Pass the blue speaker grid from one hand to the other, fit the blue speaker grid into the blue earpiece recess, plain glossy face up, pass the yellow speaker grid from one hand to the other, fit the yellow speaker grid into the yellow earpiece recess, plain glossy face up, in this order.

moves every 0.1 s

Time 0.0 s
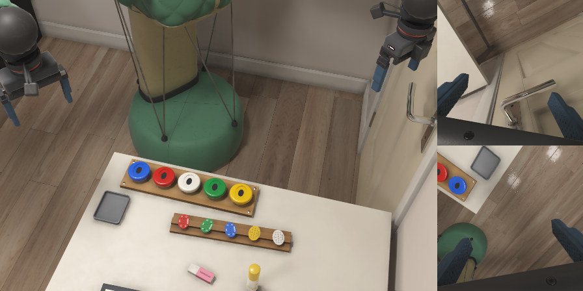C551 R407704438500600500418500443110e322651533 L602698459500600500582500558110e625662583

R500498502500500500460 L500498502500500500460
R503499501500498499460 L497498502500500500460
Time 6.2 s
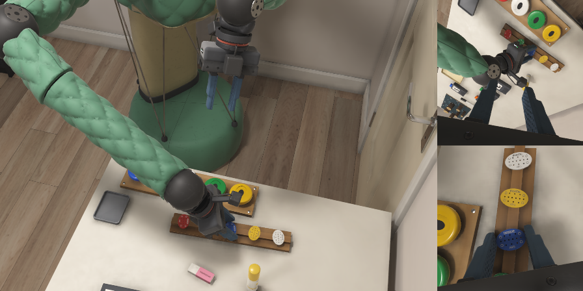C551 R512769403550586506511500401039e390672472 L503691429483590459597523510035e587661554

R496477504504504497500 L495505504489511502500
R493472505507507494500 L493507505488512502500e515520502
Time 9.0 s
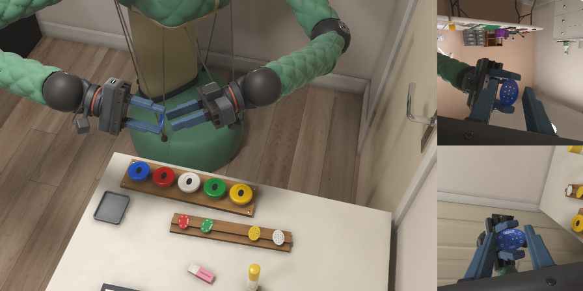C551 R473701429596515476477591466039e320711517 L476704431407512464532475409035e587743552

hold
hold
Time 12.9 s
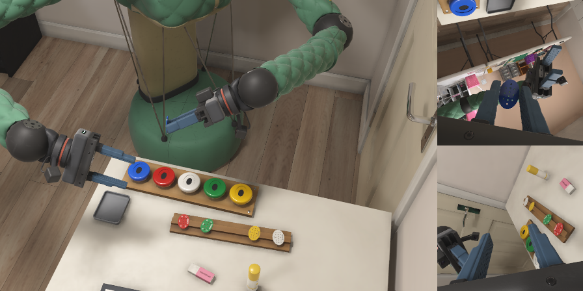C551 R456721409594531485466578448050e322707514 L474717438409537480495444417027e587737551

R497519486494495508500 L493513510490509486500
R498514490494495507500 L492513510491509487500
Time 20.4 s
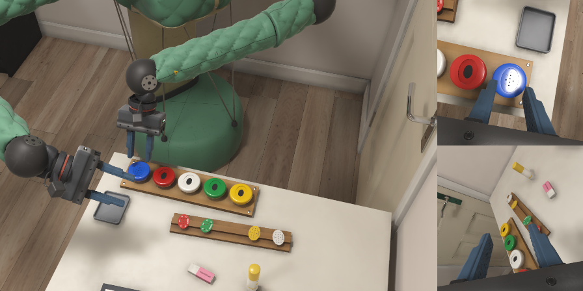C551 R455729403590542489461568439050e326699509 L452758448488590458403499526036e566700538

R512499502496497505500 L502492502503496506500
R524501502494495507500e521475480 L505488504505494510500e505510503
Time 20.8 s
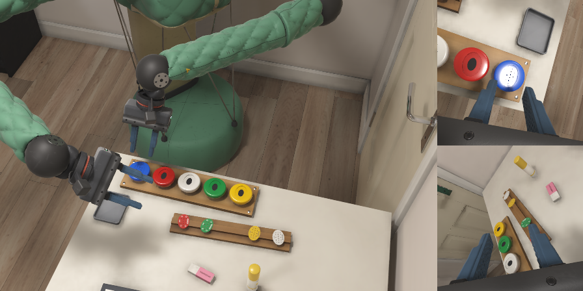C551 R464731402587549491459560431050e333691503 L454754449480590463403485518036e571703540

R548507501492493511500 L517483512507492515500
R549509501492493511500 L518484514507492515500
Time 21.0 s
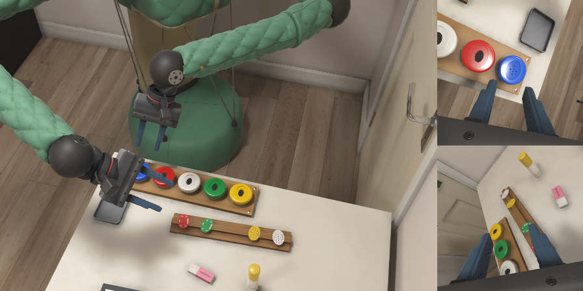C551 R477733402582557493458551425050e341682497 L459750452470589467405471509036e578706542

R549509500492494510500 L518486514507492515500
R549511500492494510500 L518488515507492515500
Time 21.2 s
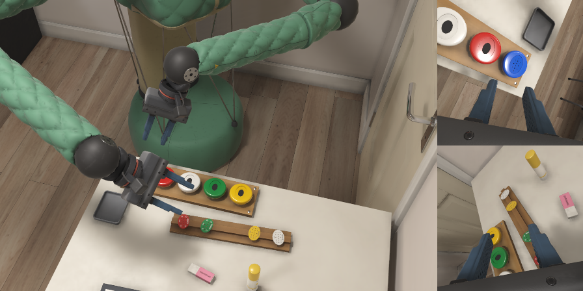C551 R485735401578562494458545421050e351675491 L462748454464588469407463503036e584710545

R547513501492494510500 L519488515507493514500
R547514501492494510500 L520489515507493514500e524522515
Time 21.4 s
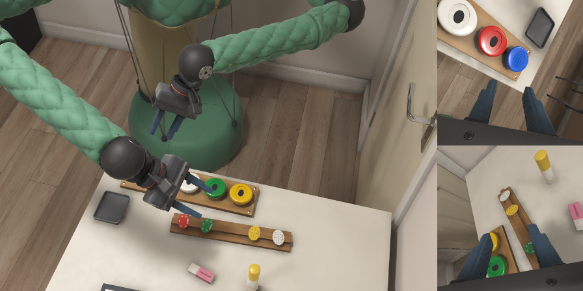C551 R498739401573568493459535416050e361669486 L467745458454584472413451494036e590715548

R546516500492494510500 L520489515507492514500
R545518500492493510500 L520490515507492514500
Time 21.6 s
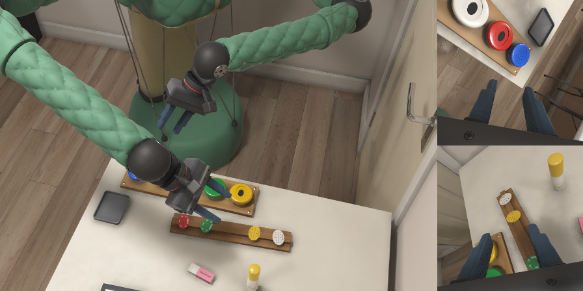C551 R506742401569572493461529413050e373664481 L471744460449582473417445488036e597718552

R543521501492493510500 L519490516507492515500
R538524501492494510500 L518492515507492515500
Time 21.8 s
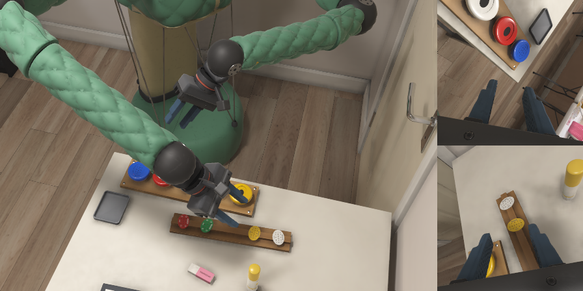C551 R515747400564577493464521409050e385661477 L475742463442577474425437480036e602724556

R532525501492494510500 L517492513508492514500
R521523500491494510500e548497489 L514493511507493514500
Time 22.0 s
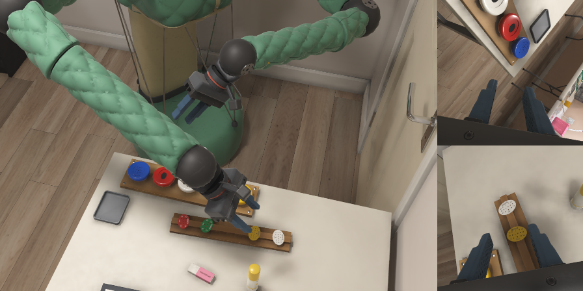C551 R524755400557582490468511406050e395659475 L480740466434571475436430469036e606729560

R512521501492494510500e541497492 L510495509507493514500
R505513501494495508500e531500494 L506496507505494512500
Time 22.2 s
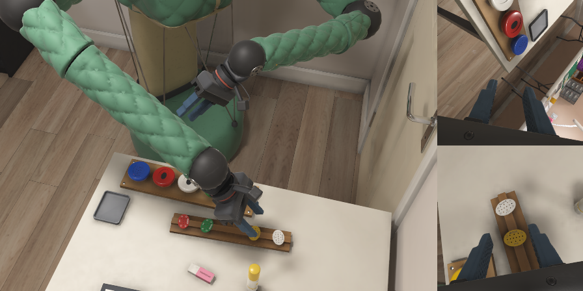C551 R526759400551585488471504404050e403656474 L481740467429565475445425463036e609734564

R502508501495496506500 L504497504504496508500
R500502501 L502498502502498504500
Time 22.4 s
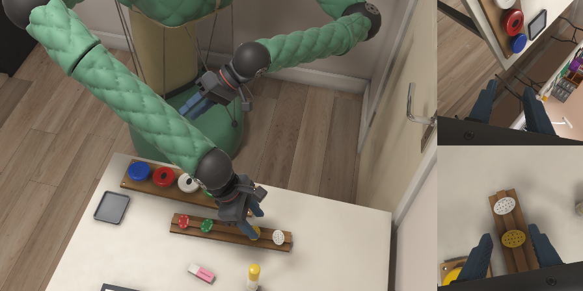C551 R526761400548587487474500403050e406655474 L482739468426562474449424460036e611738566

hold
L500499502
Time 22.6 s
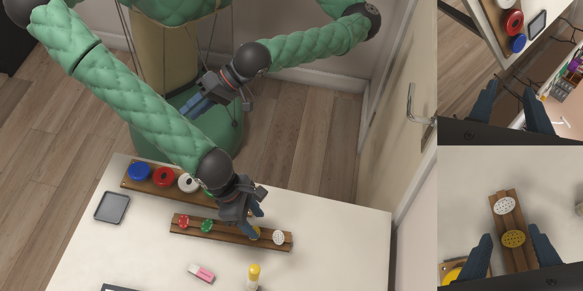C551 R526761400548587487474500403050e407654474 L482739468426562474450424459036e611738566

hold
hold
R501498502
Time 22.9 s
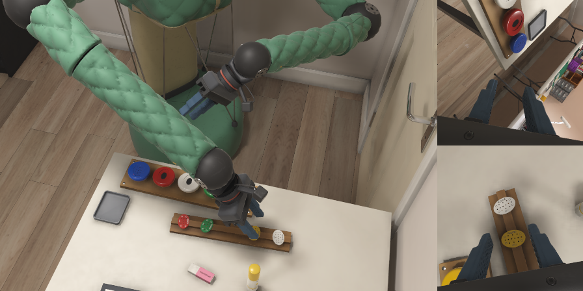C551 R526761400548587487474500404050e407654474 L483740468426562474450424459036e611738566

hold
R500498501
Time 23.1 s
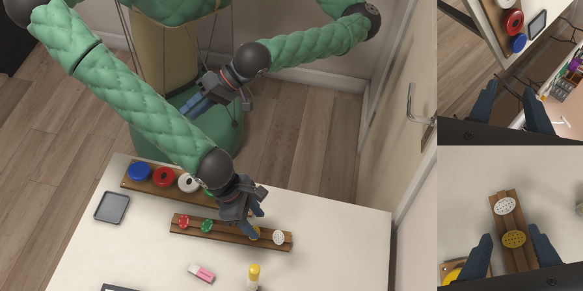C551 R526761400548587487474500404050e407654474 L482740468426562474450424459036e611738566

hold
hold
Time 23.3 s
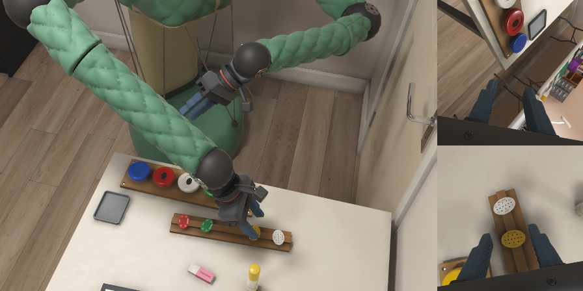C551 R526761400548587487474500404050e407654474 L482740468426562474450424459036e611738566

R500498502
hold
R500501502
R500508502
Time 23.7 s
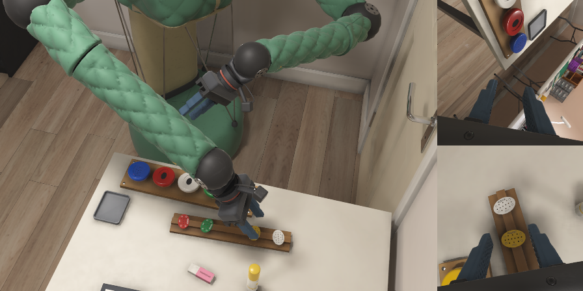C551 R526762400548587487474500404050e407654474 L482739468426562474450424459036e611738566

R500514502
R500516501 L499499501
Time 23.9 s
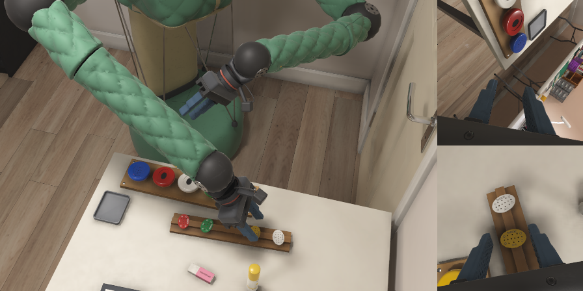C551 R526765400548587487474500404050e408656473 L482740468426562474450424459036e611738566

R500514501
R500509502
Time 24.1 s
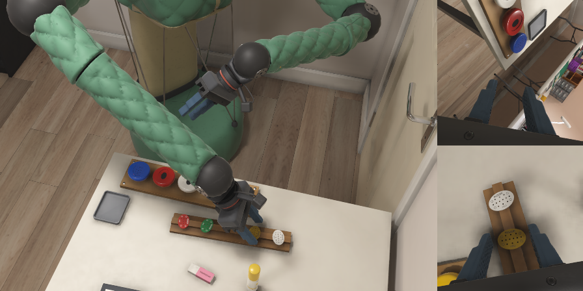C551 R526769400548587487474500404050e408658472 L482740468426562474450424459036e610738566

R500503502
hold
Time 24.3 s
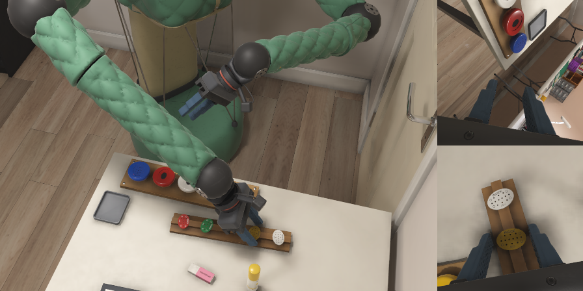C551 R526770400548587487474500404050e408659472 L482740468426562474450424459036e611738566

hold
R500498501500500500487
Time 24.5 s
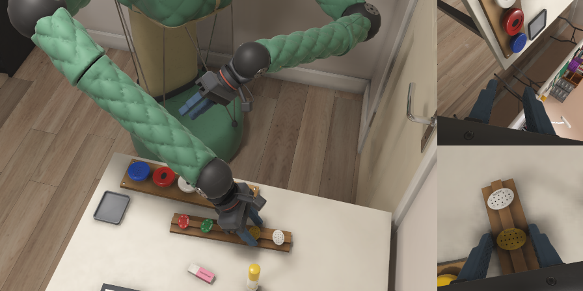C551 R526770400548587487474500404050e408659472 L482740468426562474450424459036e611738566

hold
hold
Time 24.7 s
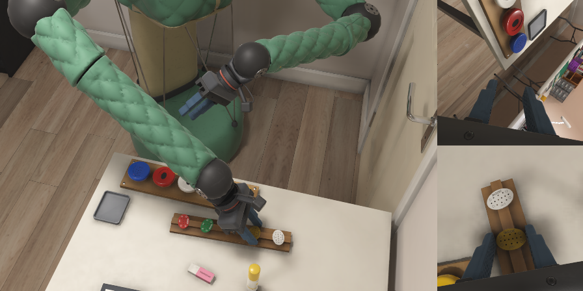C551 R526770400548586487474500404039e408659472 L482740468426562474450424459036e611738566

hold
R500498502499500500496
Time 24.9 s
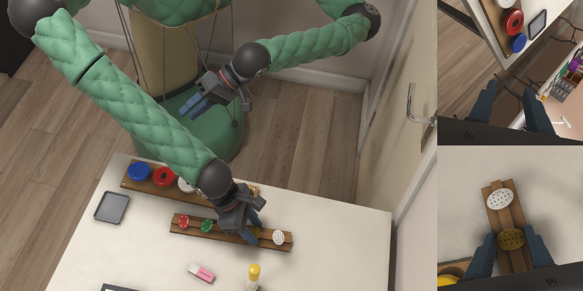C551 R526770400548586487474500404039e408659472 L482740468426562474450424459036e611738566

hold
hold
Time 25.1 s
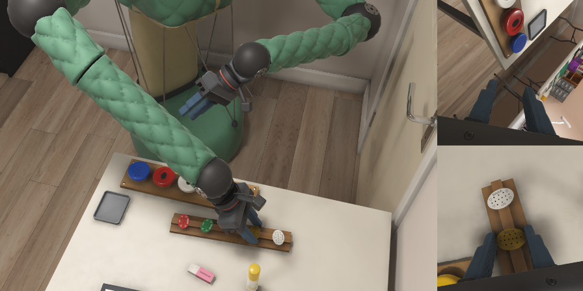C551 R526770400549586487474500404039e408659472 L482740468426562474450424459036e611738566

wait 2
R501498501
hold
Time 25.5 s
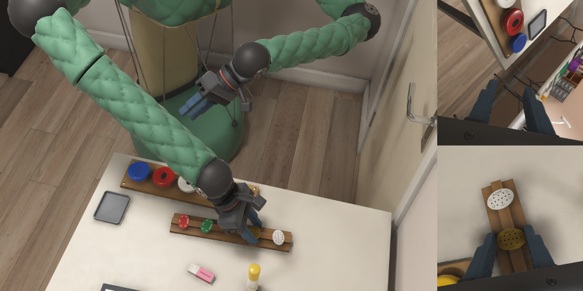C551 R526770400549586487474500404039e409659472 L482740468426562474450424459036e611738566

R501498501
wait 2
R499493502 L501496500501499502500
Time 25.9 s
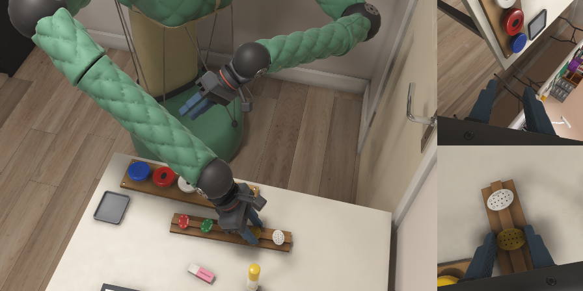C551 R526770400549586487474500404039e409659472 L482740468426562474450424459036e611738566

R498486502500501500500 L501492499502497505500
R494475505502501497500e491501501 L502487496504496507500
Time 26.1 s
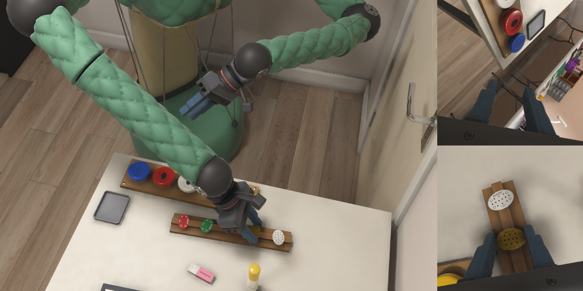C551 R526768400549586486473500404039e408657472 L482739467425560474453423457036e611739566

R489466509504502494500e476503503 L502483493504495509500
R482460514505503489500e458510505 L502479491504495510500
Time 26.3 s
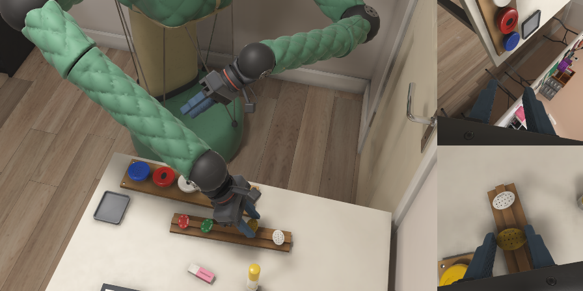C551 R523761401552585488472504404039e402656474 L483735465422556473460421453036e610741566

R477458516507504486500 L501477490505495509500
R474458518508505485500 L501476488505495509500e492502494
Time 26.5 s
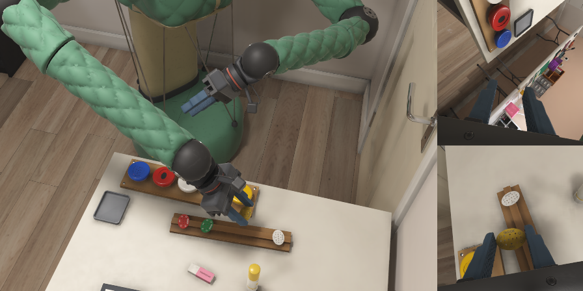C551 R518752405560579490469511405039e389657477 L483731463419552472467421448036e609741566

R472459520508505484500 L501476488505495510500e493502495
R471459522508505484500 L503476488505494510500e492504495
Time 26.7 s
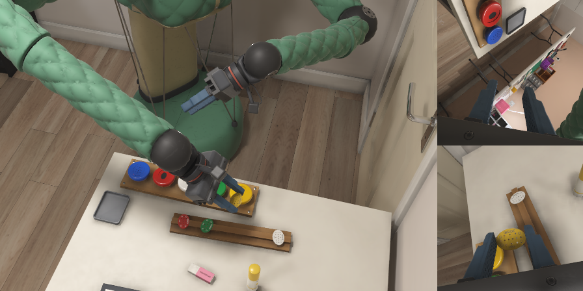C551 R512744409569572491467520408039e375661481 L483726460417547471475421444036e608741565

R471461522508504484500 L501475489504494510500
R470462522508504484500 L500476489504495510500
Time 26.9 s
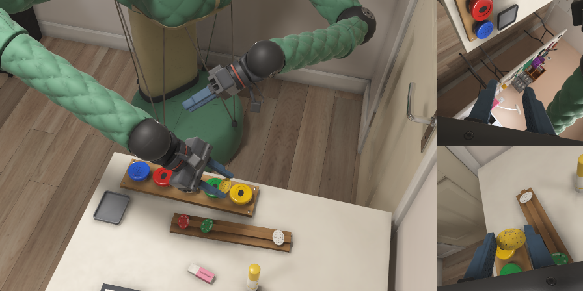C551 R506736413576564493467529410039e362666486 L483721457415542469483422440036e607741564

R469464522508504484500 L499476489505495510500
R469464523508505485500 L497476489505495510500
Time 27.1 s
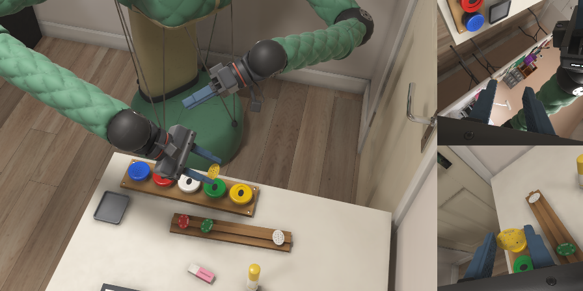C551 R500729418583555493468538413039e350674492 L483716455413537467491423437036e605742563

R468464524508505484500 L497476488505495509500
R468464525508505484500 L496476488505494510500e488499491
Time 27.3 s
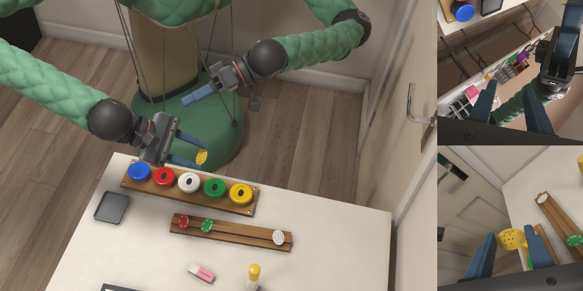C551 R493721423589546493469547417039e339682498 L482711452412532466498425433036e603742562

R468465524508504484500 L494477489504494510500
R468464525508504484500 L493477489504495510500
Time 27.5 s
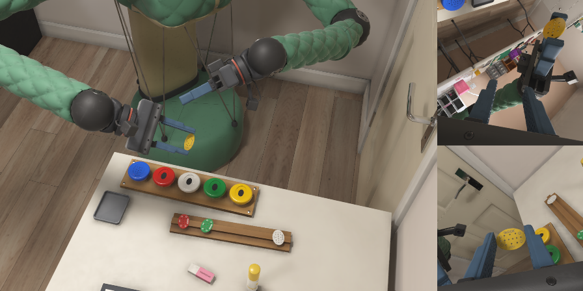C551 R486714427593535492472555421039e331692505 L481706449411527463507428431036e602741561

R468465525508504484500 L491478489505495510500
R471467524508505484500 L488481490505494510500
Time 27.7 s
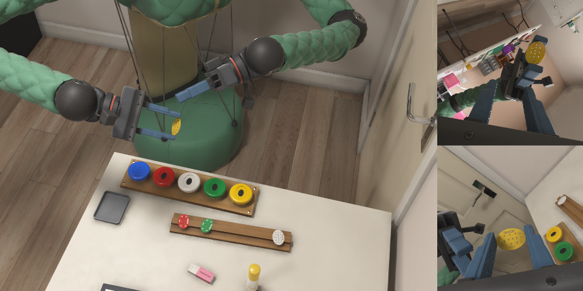C551 R481708431596527491475561424039e324703512 L480703447411523461512430429036e599741559

R475470523508505485500 L487484492504494509500
R480473520507504484500 L488488495504495509500
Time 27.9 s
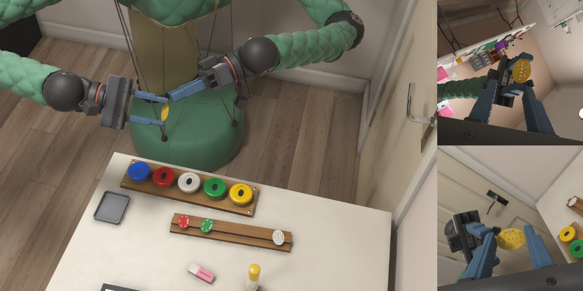C551 R474702436598516488480568429039e319713518 L477700445411519458520435427036e597741557

R486478516507504485500 L490491497505495510500e490504495
R493485511506504488500e496524510 L493495498504496508500
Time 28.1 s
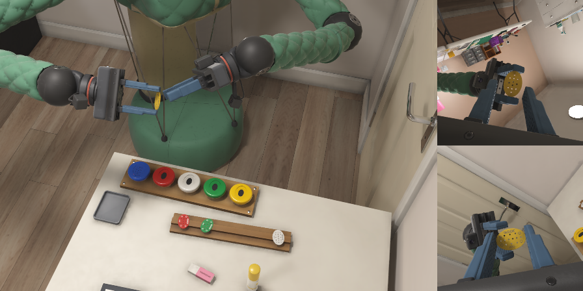C551 R471697439599506485486573433039e317720523 L474697443411514456527439426036e596741557

R499489507505503491500e502519502 L496496500502497506500
R501494504e502510499 L498497501501498503500
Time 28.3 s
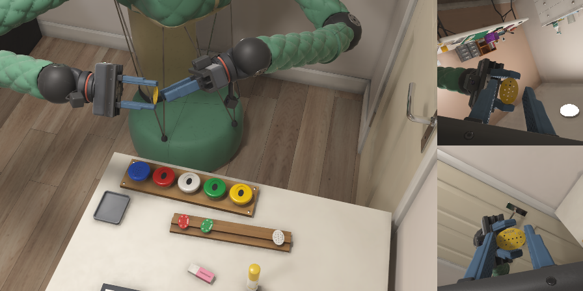C551 R469694441598499483490577437039e317724524 L473697443412511454532442425036e596742557

R500497503500500498500e502503498
hold
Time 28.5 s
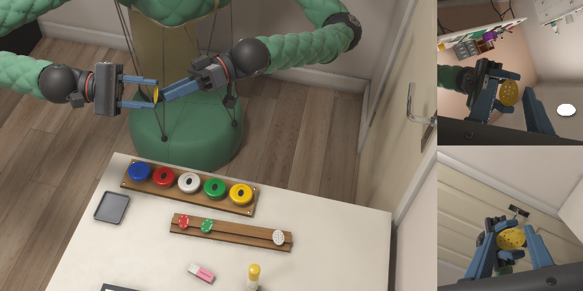C551 R470694441598496482492578438039e317725524 L472697442413510453534444425036e596741557

hold
L500498502
hold
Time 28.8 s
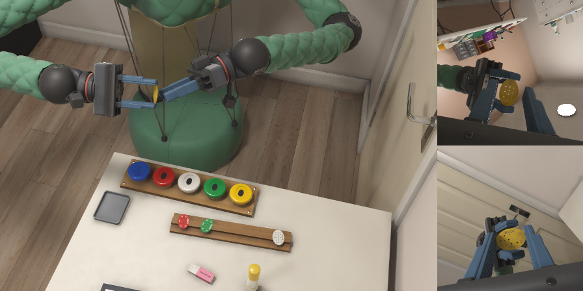C551 R470694441598495482492578438039e317725524 L472697443413510453534444425036e596741557

hold
L501498502
hold
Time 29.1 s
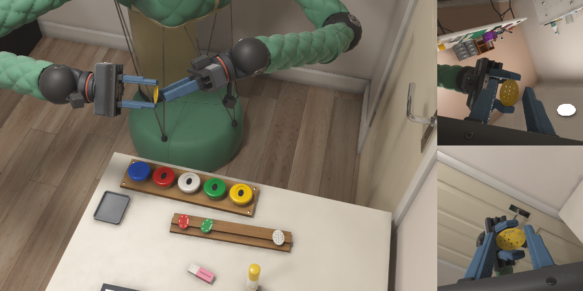C551 R470694441598496482492578438039e317725524 L472697443413510453534444425036e596741557

hold
hold
L497498501
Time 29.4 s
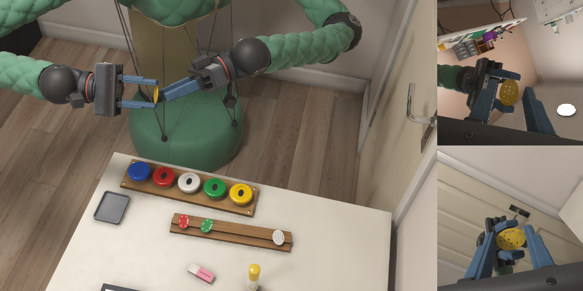C551 R470694441598496482492578438039e317725524 L473697443413510453534444425036e596741557

L495497500500500501500
L493497499
